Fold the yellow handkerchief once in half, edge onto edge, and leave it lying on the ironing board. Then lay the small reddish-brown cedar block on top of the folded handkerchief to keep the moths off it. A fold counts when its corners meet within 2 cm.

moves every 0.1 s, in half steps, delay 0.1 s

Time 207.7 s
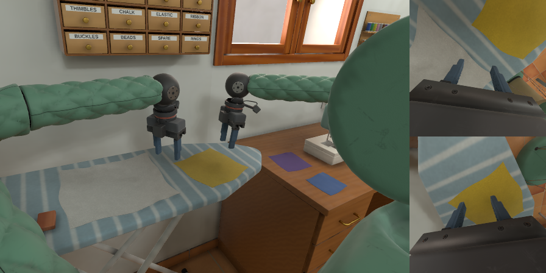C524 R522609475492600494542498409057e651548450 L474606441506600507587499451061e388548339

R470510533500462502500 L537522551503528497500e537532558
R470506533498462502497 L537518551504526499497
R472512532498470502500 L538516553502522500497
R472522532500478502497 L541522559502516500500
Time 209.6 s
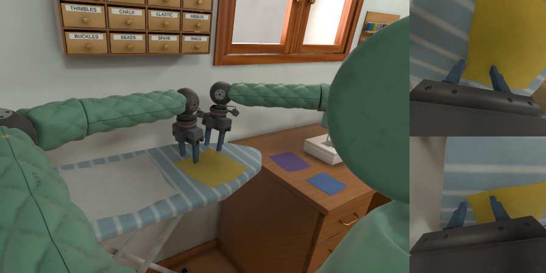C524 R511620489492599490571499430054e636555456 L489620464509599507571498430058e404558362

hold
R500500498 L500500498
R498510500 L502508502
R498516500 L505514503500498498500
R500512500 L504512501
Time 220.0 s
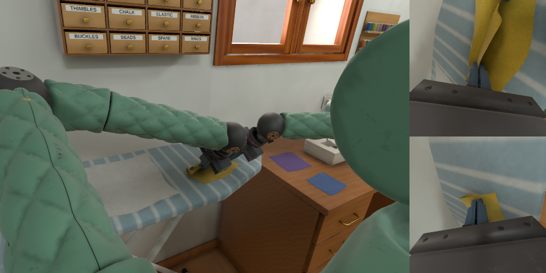C524 R525620470449578536554562443002e678567438 L501620451467578553554561442002e413540364

hold
L499500496
hold
L500498498
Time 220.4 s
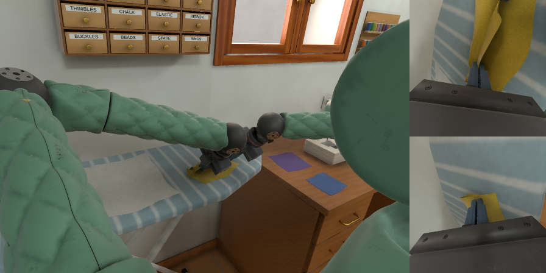C524 R525620470449578536554562443002e678567438 L501621451467578553554562443002e413540364

hold
hold
R493496497 L498496492
R489496498500500500510 L497496486500500500510
R491498498
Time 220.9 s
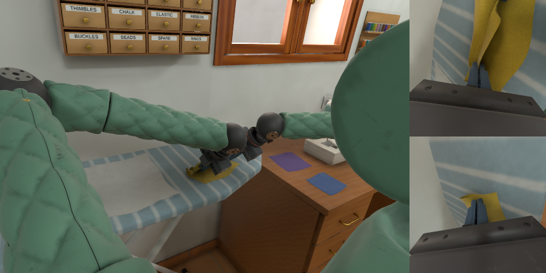C524 R524620470449578536554562443002e678567438 L501621450467578553554562443002e412540364

L499498494
Le508500507
R500496498
hold
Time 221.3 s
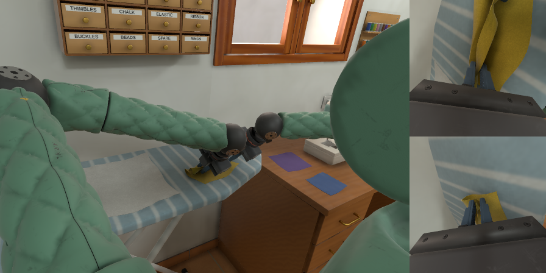C524 R524621470449578536554562443012e677567439 L500621450467578553554562443012e412540363

hold
hold
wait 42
R498494498502500500528 L498494498500500500528
R491486506 L491486506
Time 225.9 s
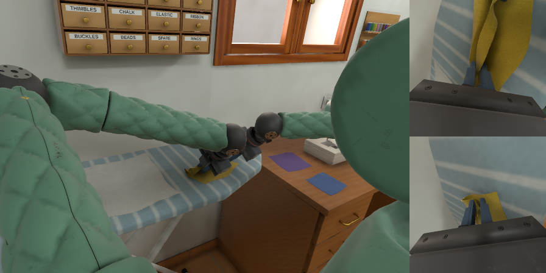C524 R524621470449578536554562443012e677567439 L500621449467578553554562443012e412539363

R484478512 L484478514
R493480504 L491480504
R507486492 L504486489
R519486484 L516486478
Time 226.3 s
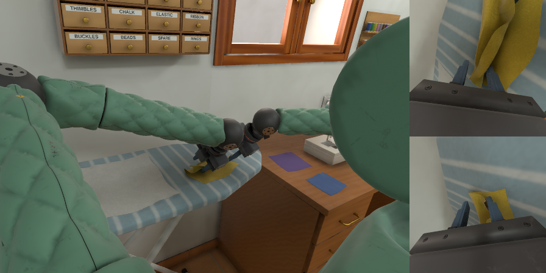C524 R522617472449578537554562443040e675566440 L499618451467578553554561443040e411538362

R526484476 L521482473
R529478471e523496483 L522478467
R531472471500500500520 L523474462500500500520
R527462474 L519464465
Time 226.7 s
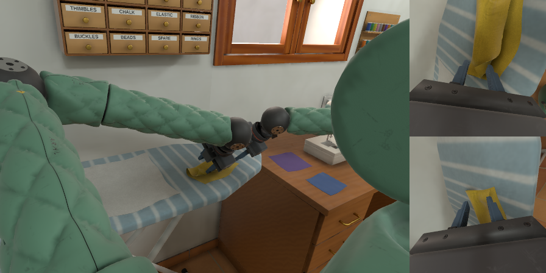C524 R528614467449578537554562443040e680565436 L503614445467578553554562443040e412536362

R524460480 L515460472e510478498
R512474489 L507474484
R503490495
hold
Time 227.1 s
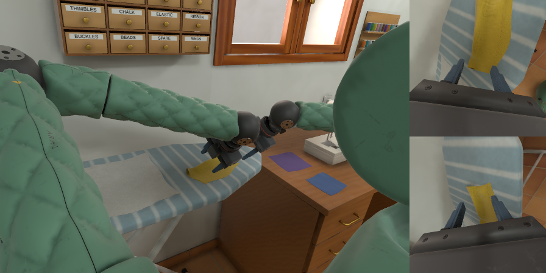C524 R532608464449578537554562443060e685565432 L506608440467578553554562443060e413531360

hold
hold
L501496496
hold
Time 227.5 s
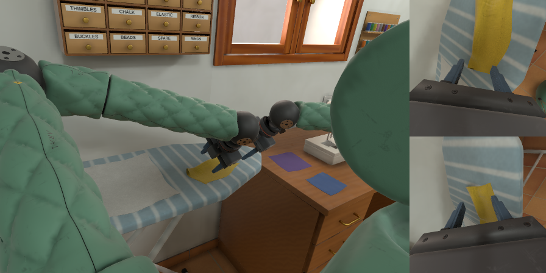C524 R532608464449578537554562443060e685565432 L506608441467578553554562443060e413531360

hold
R500498498
hold
L500496498
hold
L500494498
hold
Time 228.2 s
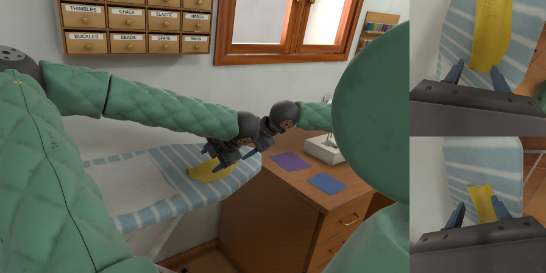C524 R532608464449578537554562443060e685565432 L506608441467578553554562443060e413531361

hold
hold
R502494498 L483496485500498500500
R503492497 L464496475498494498500
R509486496 L444496465493484495500
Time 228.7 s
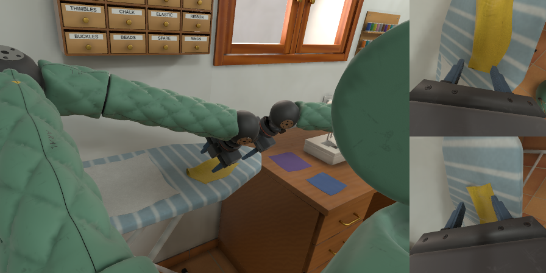C524 R532608464449578537554562443060e685565432 L505608440467578553554562443060e412531359

R520478496 L432498457490474492500e460510466
R534470497 L422498451487468488500e452510457
R546466496 L422496449487468488500
R559464498 L419498448487466488500
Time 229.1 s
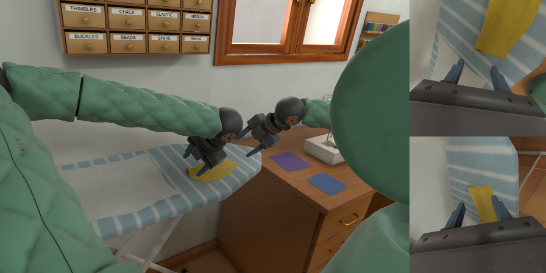C524 R537604464449578537554562443060e690565428 L490608431464584541567554449060e402532350

R567462500 L415500446487466486503
R572464503 L415498448489466486500e446520436
R577470504 L415498448491466486504e449518433
R581472505 L415498446491466486500e448520427
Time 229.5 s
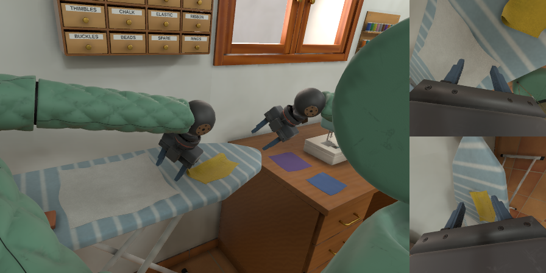C524 R551597465449578537554562444060e701569418 L472608420464590525583543464063e390535336

R577476506 L417498446492466483500e449526425
R571480505 L415498446492464483500e448530419
R560484506 L417500448494466483503e457530421
R548488506 L417502448494468483500e460530418
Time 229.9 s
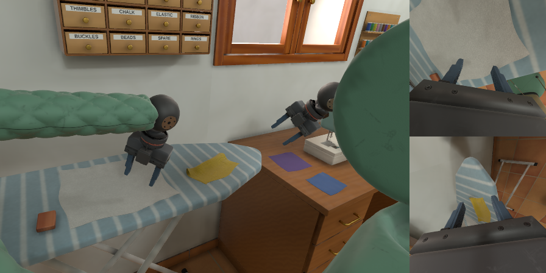C524 R568592466449578537554562443060e712574404 L454608409471595510594530485064e378540318

R538490504 L415500446496466482500e463530414
R521494502 L415502448499466484500e464532409
R508496500 L417504448499466484500e471530412
L417506448498466482500
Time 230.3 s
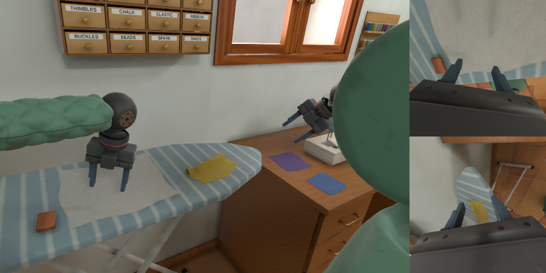C524 R576590467449578537554562443060e716577398 L436609398483598502598517510067e369546296

L415508448500466482500
L417514448503468483500
L424518451503472485500e488532413
L436520458502482491500
